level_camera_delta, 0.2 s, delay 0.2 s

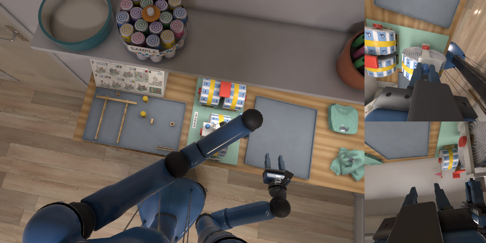R 405 1010 63, 17 50 85, -98 7 16, 46. L 251 1014 187, 0 100 0, -17 0 -99, 20. Base. Camera 1312, 0 98 22, 100 0 0

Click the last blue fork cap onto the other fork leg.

R500500500 L500507500500500500515 B500500500
